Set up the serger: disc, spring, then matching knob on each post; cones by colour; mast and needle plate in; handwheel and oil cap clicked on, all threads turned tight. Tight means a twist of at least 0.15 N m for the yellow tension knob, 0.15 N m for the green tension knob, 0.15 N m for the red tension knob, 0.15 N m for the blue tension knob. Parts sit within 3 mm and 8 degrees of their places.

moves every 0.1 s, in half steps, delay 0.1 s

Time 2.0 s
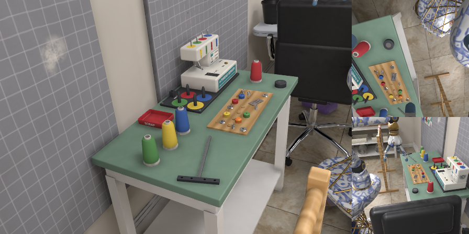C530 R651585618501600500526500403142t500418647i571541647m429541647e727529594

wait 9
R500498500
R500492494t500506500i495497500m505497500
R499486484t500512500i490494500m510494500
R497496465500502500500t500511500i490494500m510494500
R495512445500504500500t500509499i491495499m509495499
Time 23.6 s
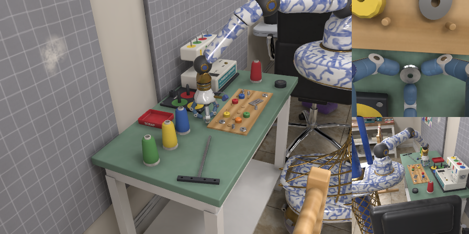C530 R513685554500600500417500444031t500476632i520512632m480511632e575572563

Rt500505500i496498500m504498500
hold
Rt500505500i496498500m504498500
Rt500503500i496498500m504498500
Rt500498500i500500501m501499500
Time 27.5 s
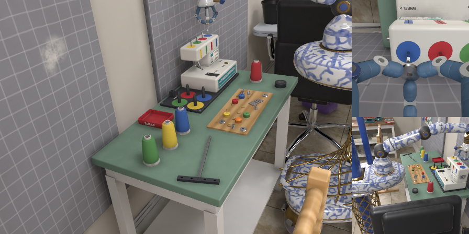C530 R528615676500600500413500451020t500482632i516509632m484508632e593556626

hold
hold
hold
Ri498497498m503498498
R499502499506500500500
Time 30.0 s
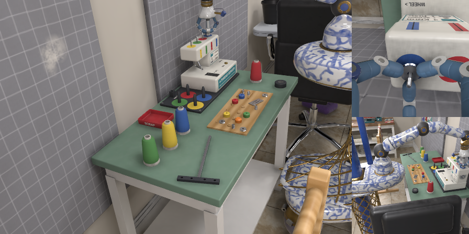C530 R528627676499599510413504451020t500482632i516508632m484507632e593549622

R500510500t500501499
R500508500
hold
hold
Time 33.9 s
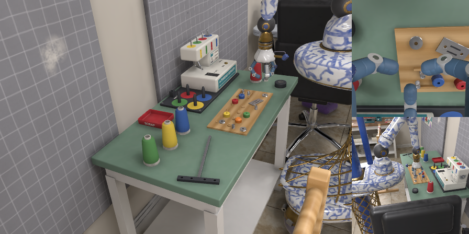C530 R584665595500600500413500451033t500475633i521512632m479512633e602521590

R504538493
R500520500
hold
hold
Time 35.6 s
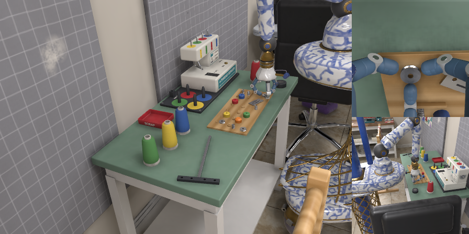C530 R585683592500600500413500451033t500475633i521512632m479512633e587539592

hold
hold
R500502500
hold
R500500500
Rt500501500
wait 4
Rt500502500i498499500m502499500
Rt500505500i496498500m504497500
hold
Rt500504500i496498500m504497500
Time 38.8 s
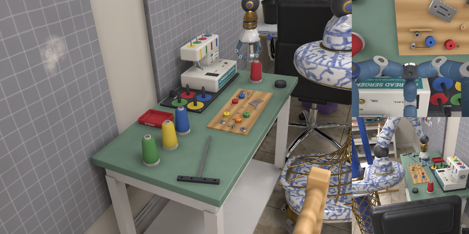C530 R567639604500600500413500450020t500481632i515509632m485508632e614512590

R431426543500498500500i498498499
R425432546
R421438547
R418446550t500503499i497498499m503499499
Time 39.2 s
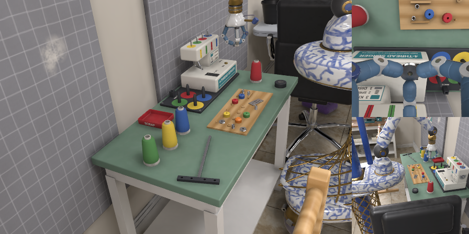C530 R552623613500600500413500450020t500481632i515508632m484508632e614512592

R415454552500498500500
R408466554
R405478554m503498499
R405494554i497497498
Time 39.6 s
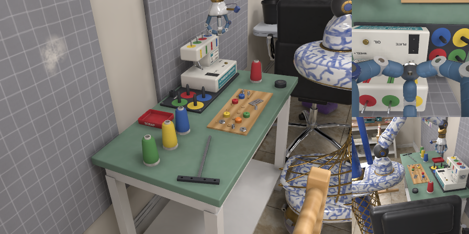C530 R535613623501600500414500449019t500482632i515508632m485508632e605520598

R406508552
R412518544
R427524533
R447520520
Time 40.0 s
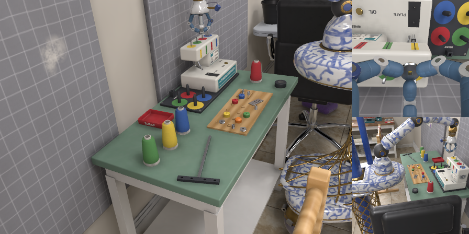C530 R516613634501600499414501449019t500482632i515508632m485508633e590540605

R462512509
R477504502501498501500
hold
hold
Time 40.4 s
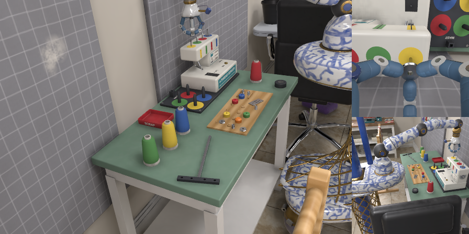C530 R507616637501600500414501449019t500482632i515508632m485508633e583556607

hold
B501502498
R500500500 B502509493
B503516488
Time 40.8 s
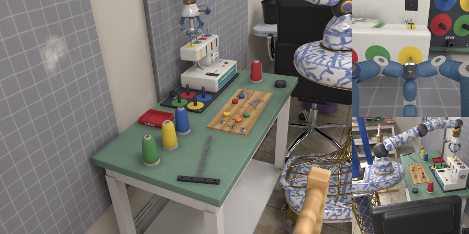C530 R507616637500600500414500449019t500482632i515508632m485508633e582556607

B503515489
hold
hold
hold
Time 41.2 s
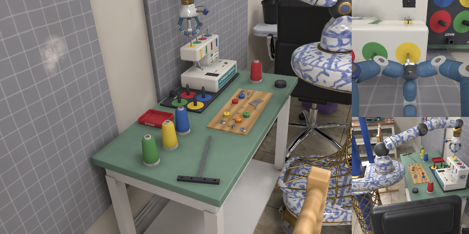C530 R505616637500600500413501451019t500482632i515508632m485508633e580556606

hold
hold
hold
hold
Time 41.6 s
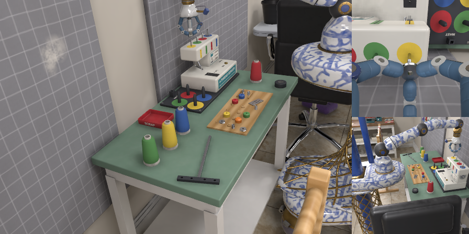C530 R505616637500600500413500451019t500482632i515508632m485508633e580556606

R500504500
R500508503499500501500i497498498m502497498
R500510503
R500510503499500501500
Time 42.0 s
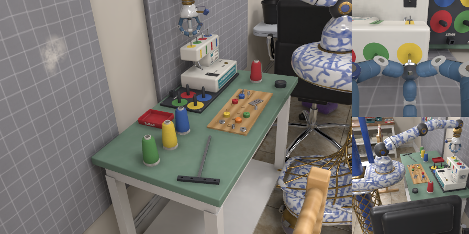C530 R505617637500600500413500451019t500481632i515508632m485508633e580556606

R500512500499500501500
R500510500
R500510500
R500512500
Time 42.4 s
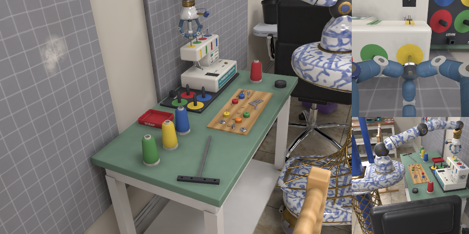C530 R505619638499600499413499451019t500481632i515508632m484507632e580556607

R500512500
R500510500
R500510500
R501510499
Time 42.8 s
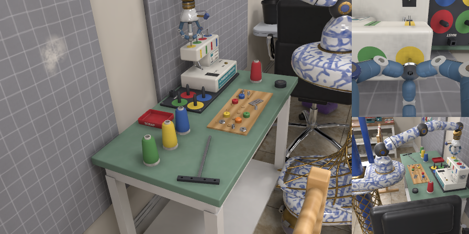C530 R505622638499600499413499451019t500481632i515508632m484507632e580556607

R503510500
R500510500
R500510500
R500512500
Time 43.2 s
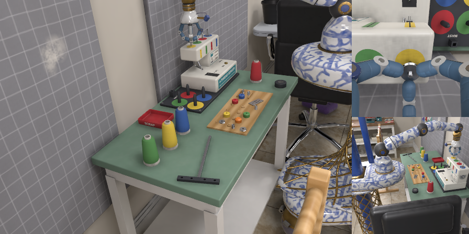C530 R505624638499600499413499451019t500482632i515508632m484507632e580556607

R500510500
R501512501
R500512500i497497498m503499499
R501510499
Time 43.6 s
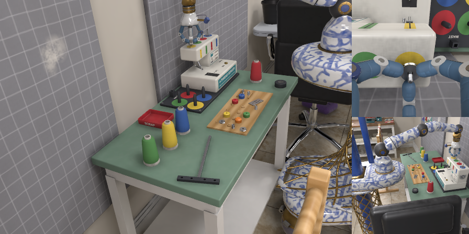C530 R505626638499600499413499451019t500482632i515508632m484507632e580557607

R501510499
R500510500t500502499i498498498m503500498
hold
R500502500m503499498
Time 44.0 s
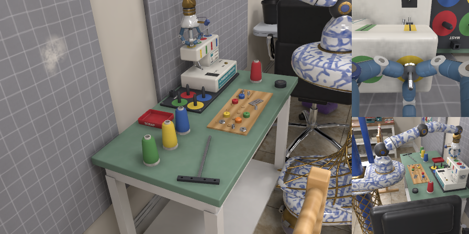C530 R505629638499600499413499451019t500482632i516507632m484507633e580557607

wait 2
Rt500501499i498499499m502499499
Rt500501500i499500500m501500500
Rt500499500i501500500m499501500
Rt500498500i502501500m498501500
Rt500497500i503501500m497501500
R500496500t500493500i506504500m494504500
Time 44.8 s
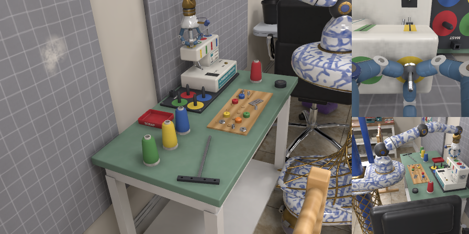C530 R505629638499600499413499451021t500481632i516508632m483508633e580557607

R500482500i505504500m495504500
R501464499i504504500
R505442490500502500500
R509426478500504500500
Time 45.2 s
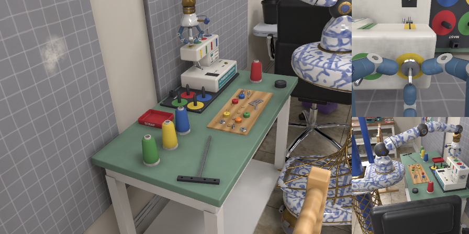C530 R505626638499600499413499451034t500474632i522512632m478512633e580556607

R520428451500506500500
R529442426500508500500
R537466408499508499500
R540490399499508499500
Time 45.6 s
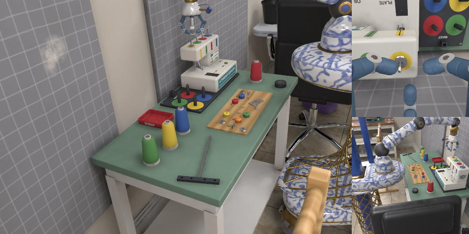C530 R509612628498600499411498455036t500474632i523513632m478512633e585541601

R542510395499510499500
R542522395499510499500
R540532397499510499500
R539536401500512497500
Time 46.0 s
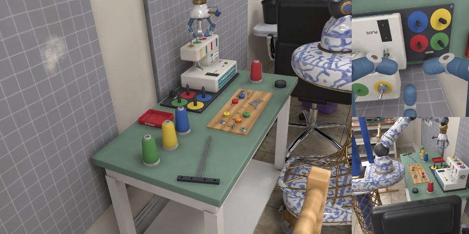C530 R517613607499600499408498461036t500474632i523513632m478512633e593527589

R539540401501512499500
R537544402500512500500
R537548402499512499500
R537550405499512499500
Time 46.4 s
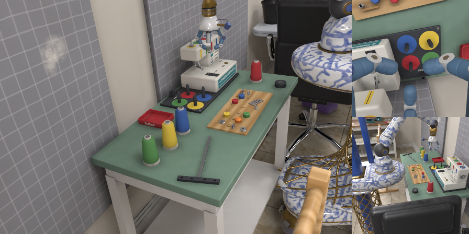C530 R525621586499600500405499469036t500474632i523513632m478512633e597521580

R536552406499510499500
R537554408500510500500
R535558409500512500500
R535558409500512500500
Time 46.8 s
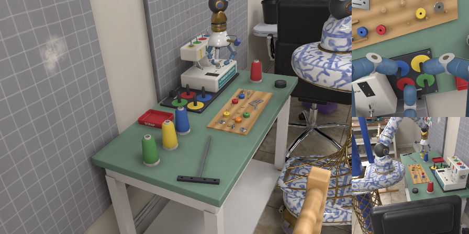C530 R532633566499600500403499477036t500474632i523513632m478512633e598521570

R535560409499510499500
R534562411499510499500
R534564413500510500500
R532566415499508501500
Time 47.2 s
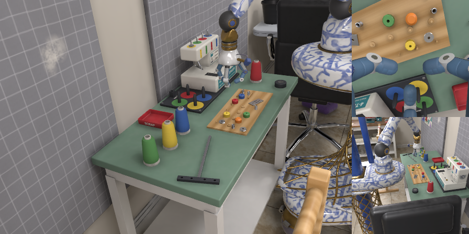C530 R539645547500600500401500485036t500474632i523513632m478512633e595526560

R532568418499508501500
R529570423500508500500
R525568436500506500500
R520562451
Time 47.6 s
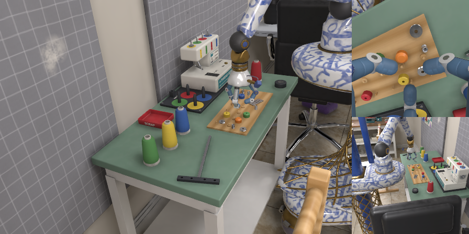C530 R546660529500600501400500491036t500474632i523513632m478512633e593534547

R511550473499502501500
R503538489
R501522499
hold
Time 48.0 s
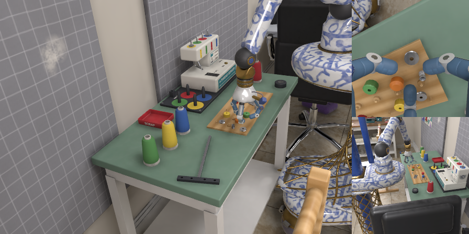C530 R548671522500600501400500493036t500474632i523513632m478512633e590541541

hold
hold
hold
R497508503
R493516504
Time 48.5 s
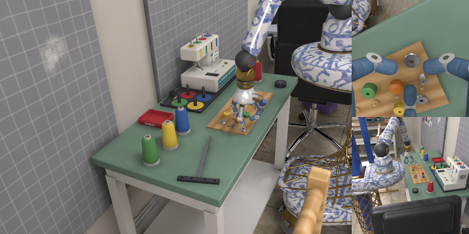C530 R548672522500600500400500493036t500474632i523513632m478512633e590542541

R493526504
R496534504
R499536501
R499532501
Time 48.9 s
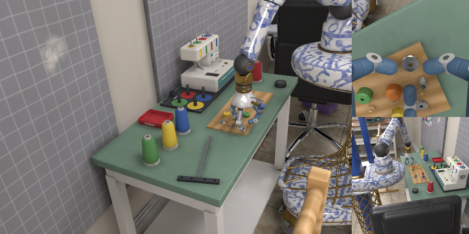C530 R547677523500600500400500493036t500474632i523513632m478512633e588546540

R500526500
R501518501
hold
R500502500
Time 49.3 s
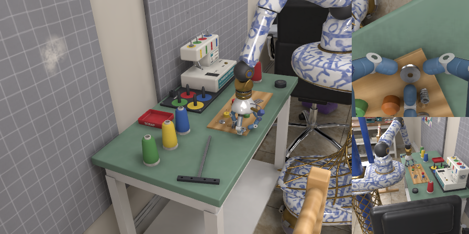C530 R547683523500600500400500493036t500474632i523513632m478512632e586551539

Rt500500501
Rm500501501
Rt500503501i498499501m502499501
Rt500505500i496498500m504498500
Ri496498500m504498500
Rt500503500i496498500m504498500
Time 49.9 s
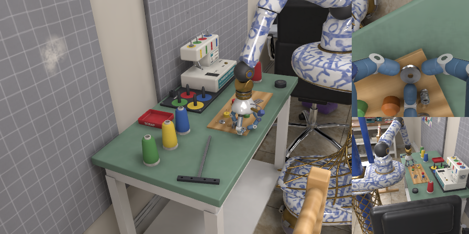C530 R547683523500600500400500493030t500478632i520511632m480511632e586551539

Rt500502500i496498500m504498500
Rt500503500i496498500m504498500
Ri496498500m504498500
Rt500499500i500501500m501500500
Rt500500499i497499498m503499498
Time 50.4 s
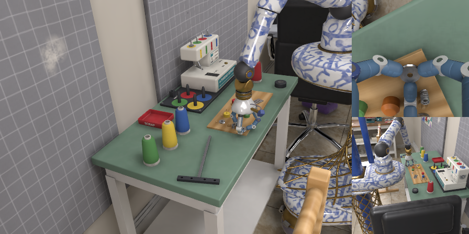C530 R547683523500600500400500493022t500481632i516509632m484509632e586551539

Rt500501499i496498498m503498498
R500498500t500503499m504498498
R500484500
R500468503m503498499
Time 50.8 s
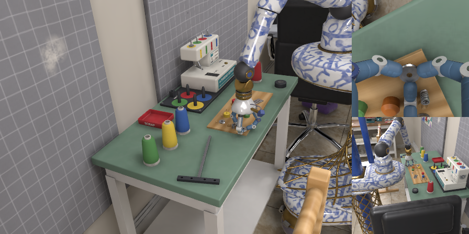C530 R547683523500600500400500493020t500480632i515509632m485509632e586551540

R495454515
R491446531500498500500
R485438555499496499500e510452540
R479432574500494500500e510448554
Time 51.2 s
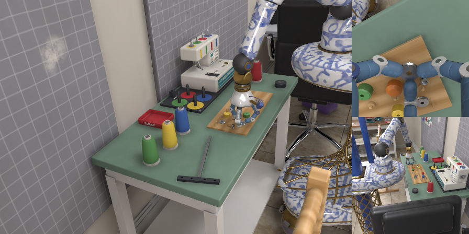C530 R546675526499600500400499492020t500481632i515509632m486508632e588544543

R476432588501492499500e508450564
R474434593501490499500e508456567
R474436595501490499500e511460567
R474438595500490500500i498497499e513466564
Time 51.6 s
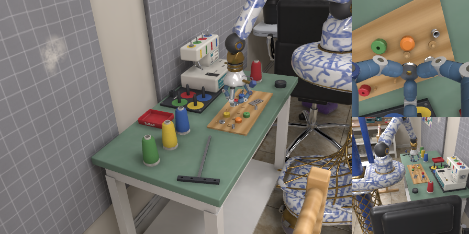C530 R542661543500600500401500487020t500481632i515509632m486508632e590533556

R474440595500490500500
R473442597501490499500
R471444598501490499500
R471444598500488500500
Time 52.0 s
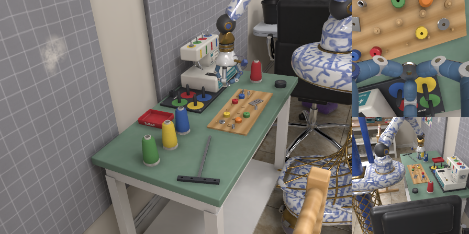C530 R536648564500600500402500479019t500481632i515508632m486508632e593527569

R473446600500488500500
R473446600500488500500
R473448600501488499500
R471450601503488500500
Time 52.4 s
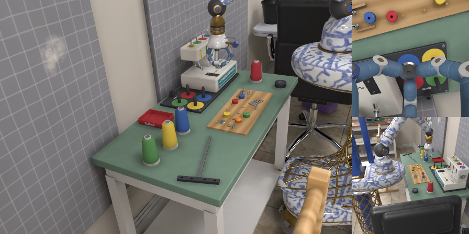C530 R531636585500600499404500471019t500481632i515508632m486508632e595524581

R473450602501490501500
R473452602500490500500
R471454604500490500500
R470456602500488500500i498498498m501498499
